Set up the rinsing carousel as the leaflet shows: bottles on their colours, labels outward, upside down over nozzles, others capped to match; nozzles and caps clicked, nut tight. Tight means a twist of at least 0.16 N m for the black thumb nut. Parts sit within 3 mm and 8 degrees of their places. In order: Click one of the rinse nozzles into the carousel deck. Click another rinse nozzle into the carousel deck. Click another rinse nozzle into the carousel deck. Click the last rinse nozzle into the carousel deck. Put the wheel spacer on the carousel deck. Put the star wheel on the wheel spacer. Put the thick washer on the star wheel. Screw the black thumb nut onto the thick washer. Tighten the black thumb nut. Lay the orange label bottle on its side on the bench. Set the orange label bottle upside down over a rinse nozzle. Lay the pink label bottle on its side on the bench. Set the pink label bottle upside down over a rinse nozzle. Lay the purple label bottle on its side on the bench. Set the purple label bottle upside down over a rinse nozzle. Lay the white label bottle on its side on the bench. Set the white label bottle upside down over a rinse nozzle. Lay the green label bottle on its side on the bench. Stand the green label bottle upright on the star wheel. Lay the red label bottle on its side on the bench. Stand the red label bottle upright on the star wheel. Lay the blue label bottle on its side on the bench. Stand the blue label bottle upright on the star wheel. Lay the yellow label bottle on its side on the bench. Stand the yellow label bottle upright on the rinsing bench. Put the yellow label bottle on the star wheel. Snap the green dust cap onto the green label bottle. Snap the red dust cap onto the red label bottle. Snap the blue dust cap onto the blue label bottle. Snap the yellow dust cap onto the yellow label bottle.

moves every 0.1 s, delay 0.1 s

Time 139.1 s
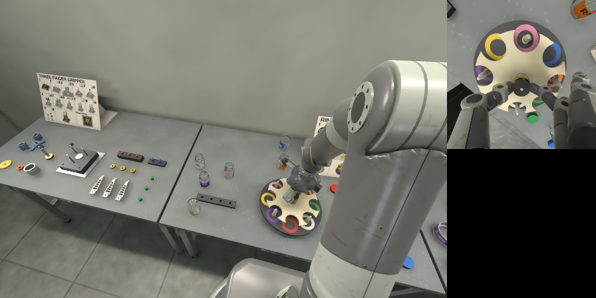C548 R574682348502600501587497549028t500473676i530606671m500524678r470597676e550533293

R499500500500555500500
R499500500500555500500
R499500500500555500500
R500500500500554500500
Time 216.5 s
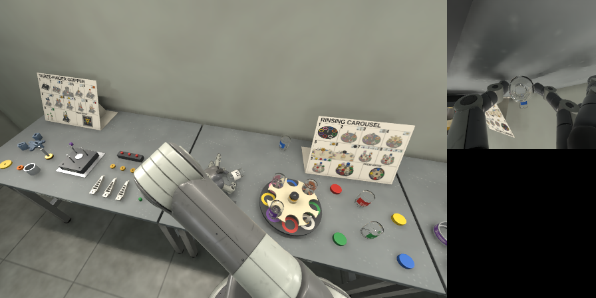C548 R507705384558566548449484584047t500463676i530624657m500534678r470624658e476575301

R502489499499502502500i500492506r500492506
R505475497498505505500t500522493i500492506m500468488r500492506
R513463493497507509500i500492506r500492506
R520455488495509511500i500492505r500492505
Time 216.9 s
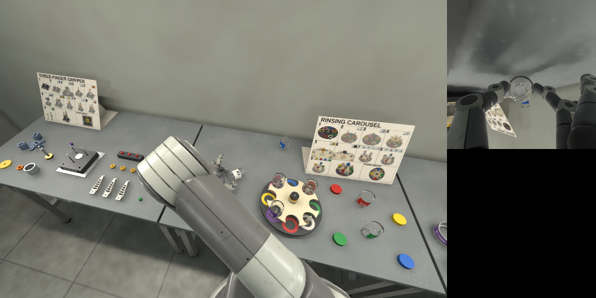C548 R508700384557569545452483586045t500464675i530615665m500532678r470615665e480569300

R524452484494511513500t500522494i500492505r500492505
R526452483495512514500i500492505r500492505
R528453483495511514500i500492505r500492505
R529454482495511514500i500493504r500492504
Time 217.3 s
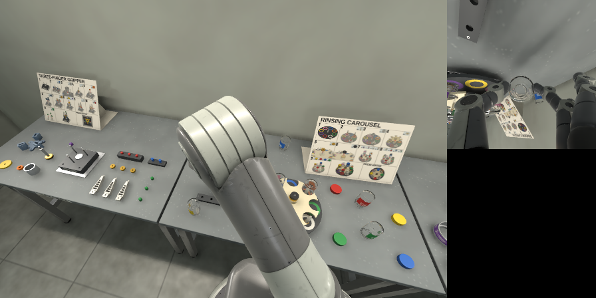C548 R518680377549581532469482593044t500465675i530606671m500532678r470606671e502546296

R532457480495513516500
R536463477495515518500
R539472475496515520500i500498500r500496502
R541480473497516521500
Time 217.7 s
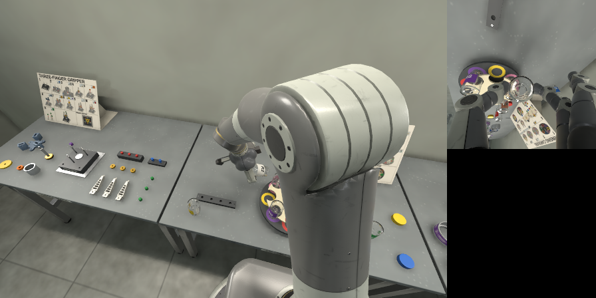C548 R531662368532593519491483598044t500465675i530599675m500532678r470598675e527531284

R542488473498516522500i500498501r500497501
R541494473499515522500i500497501
R540498473501514521500
R540501473502514520500
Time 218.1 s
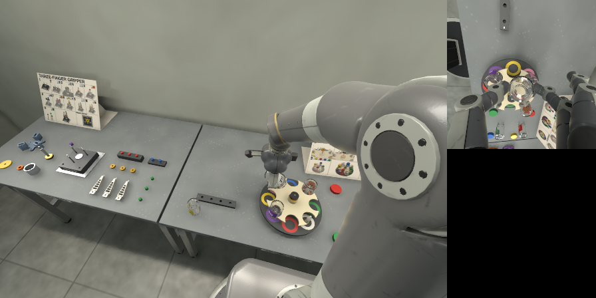C548 R548656355504599513519487597044t500465675i530597676m500532678r470594676e543525270

R540503472503514520500
R541504471504514521500
R542506471506514521500
R542508470508514521500
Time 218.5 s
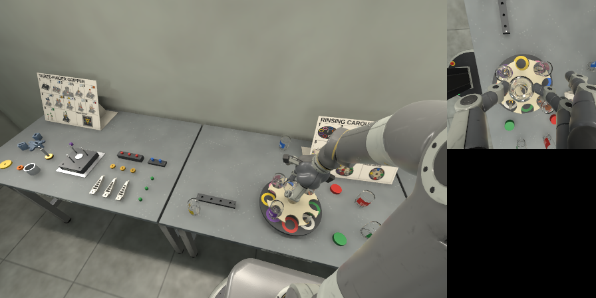C548 R565657343476595520543491590044t500465675i530594676m500532678r470594676e550524264

R541510471509513520500
R540512472509513519500
R532518478508510514500
R519525486505506508500
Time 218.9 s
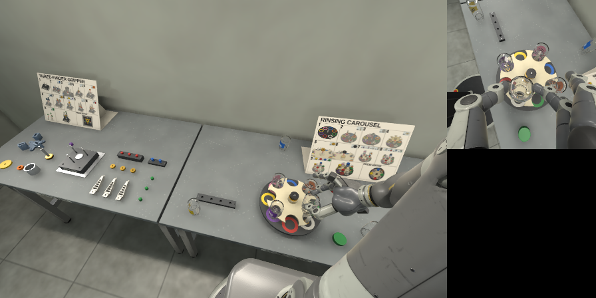C548 R583661331455580540563497578044t500465675i530594676m500532678r470594676e562527273

R508527493502503504500
R502524498
R500517500e509509516
R499508500e502504509
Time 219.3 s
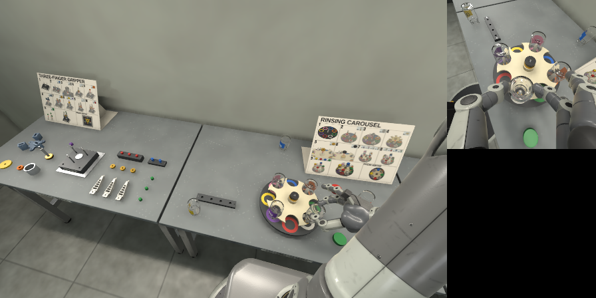C548 R588671327451574547567498574044t500465675i530594676m500532678r470594676e574534285

hold
R500500499
hold
R500500500
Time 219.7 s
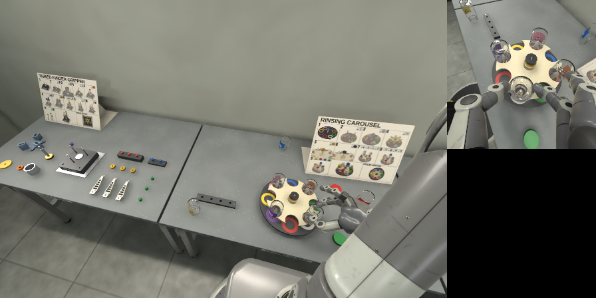C548 R588674327452574546567498574044t500465675i530594676m500532678r470594676e575535288

hold
hold
R499500501
R498501501
R499503501
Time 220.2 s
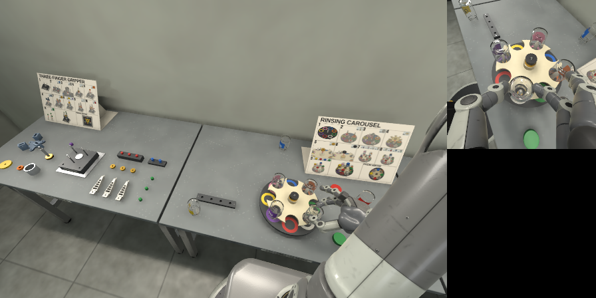C548 R588674327452574546567498574044t500465675i530594676m500532678r470594676e575535287

R500505500
R500505500
R500505500
R500505500
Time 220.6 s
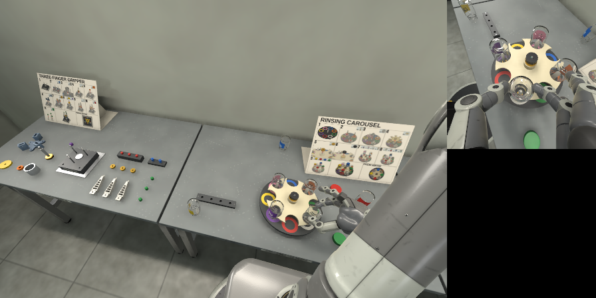C548 R587676327452574546567498574044t500465675i530594676m500532678r470594676e576536289

R500506500
R500506500
R500505500
R500505500
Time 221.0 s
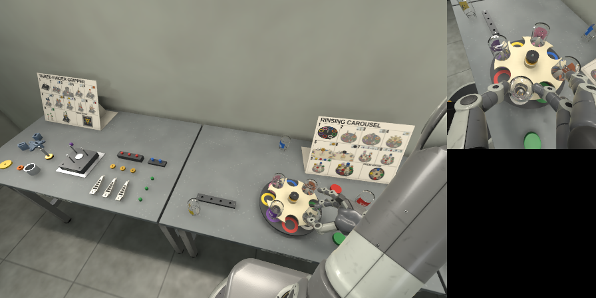C548 R587679327451574546567498574044t500465675i530594676m500532678r470594676e578538291

R500505500
R500505500
R500506500
R500505500
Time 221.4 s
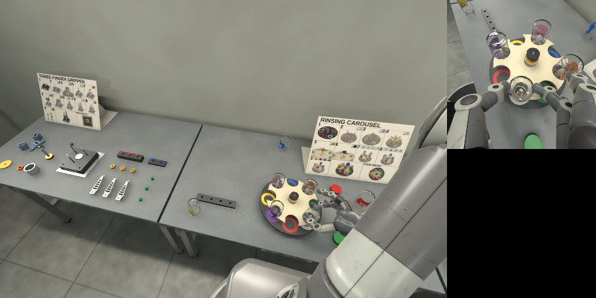C548 R587681327452574546567498574044t500465675i530594676m500532678r470594676e579540293

hold
hold
R500500500
hold
hold
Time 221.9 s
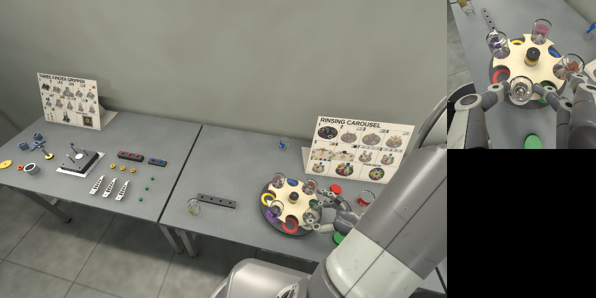C548 R587681327452574546567498574044t500465675i530594676m500532678r470594676e580540293

hold
R500500500
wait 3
Rt500515496m500477493
Rt500504499m500493499
Rt500499500m500501500
Rt500498500m500502500
Rt500497500m500503500
Rt500496500i500502499m500504500r500502499
Rt500488500i500515492m500511500r500515492
Rt500490500i500520489m500509500r500520489
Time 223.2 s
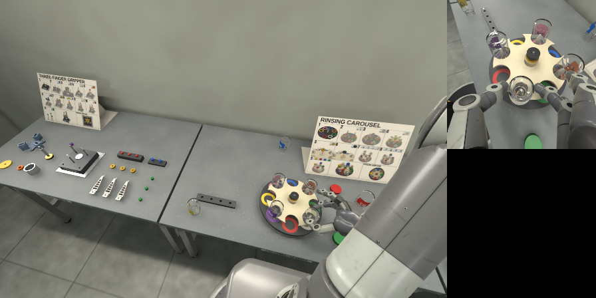C548 R587681327452574546567498574052t500461675i530594676m500536678r470594676e580540293

Rt500493500m500507500
Ri500514490r500514490
R500497500i500512491r500512491
R500485500500497500500i500510492r500510492
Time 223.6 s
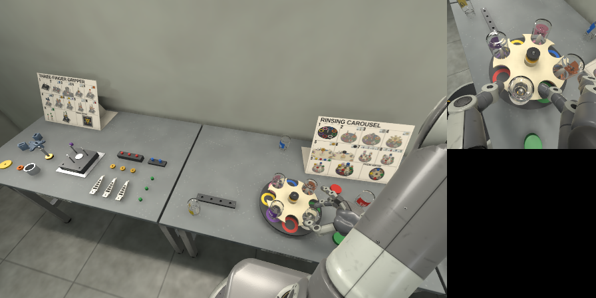C548 R587681327452574546567498574069t500453675i530614665m500545678r470614665e580540293

R502473500501493500500
R507469500501484500500
R513474500500474500500
R518485501499466501500i500501499
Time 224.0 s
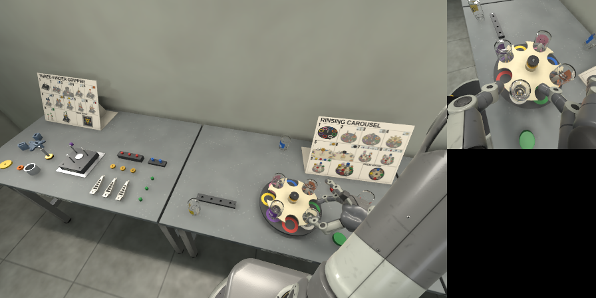C548 R589671327447574541558497582070t500452675i530624658m500545678r470624658e576536288

R520494501499462501500
R521498501500460501500
R520500501500460502500
R519501501499460502500e513524527
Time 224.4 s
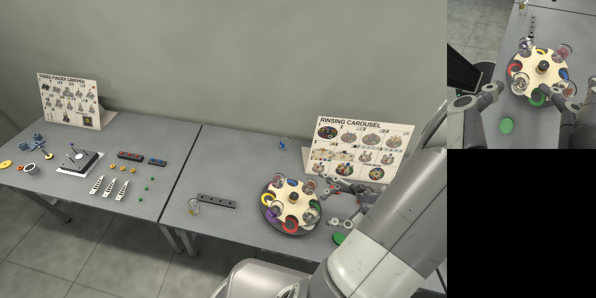C548 R596667326433574506506497600070t500452675i530625657m500545678r470624657e582542294

R519501501499460501500
R518501502499460500500
R517501501499460500500
R517501500499460501500
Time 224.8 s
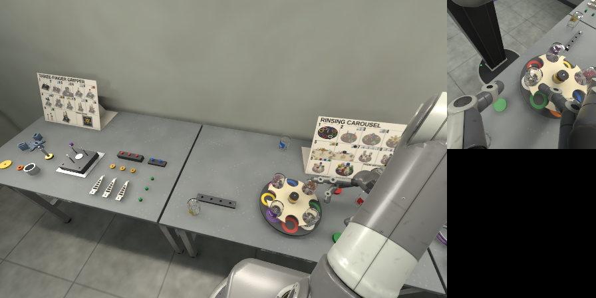C548 R605667326441573467448497586070t500452675i530625657m500545678r470624657e587551304

R517501500499460501500
R516501499499459500500
R516501499499459499500e479499511
R516501499499460499500
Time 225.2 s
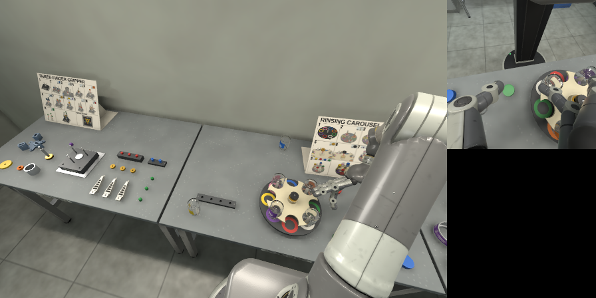C548 R614667325470573438409497540070t500452675i530625657m500545678r470624657e583554310

R516503498499460500500
R516506497499459500500
R516508497499459499500
R515511497499460499500
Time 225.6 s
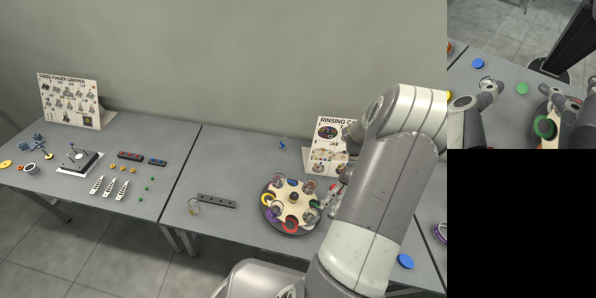C548 R622668323511572432402497481070t500452675i530625657m500545678r470624657e575550311

R516514496499460499500
R517517495500459499500
R516518495500460499500
R515519495500462499500
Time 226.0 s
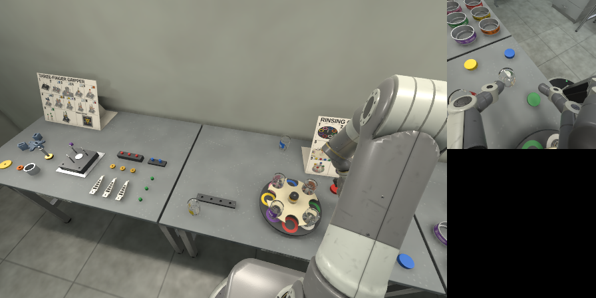C548 R631674322549571450430498428070t500452675i530625656m500545678r470624657e568545306

R513520496500467500500
R507520496500478501500
R503519497500488500500
R501512499501494500500
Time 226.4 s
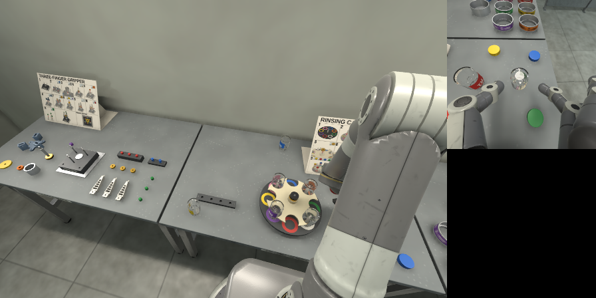C548 R637682321567571477470497405070t500452675i530625656m500545678r470624657e565543306

R500505500
R500501498500499500500
R500501499
hold
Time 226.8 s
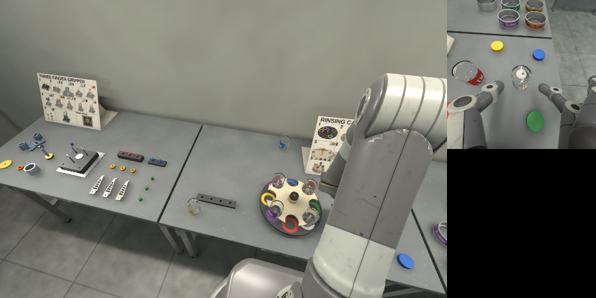C548 R637685321568571481476498403070t500452675i530625656m500545678r470624657e566544307

hold
R501502499t500501500m500499500
R507515498t500505500m500495500
R514529497
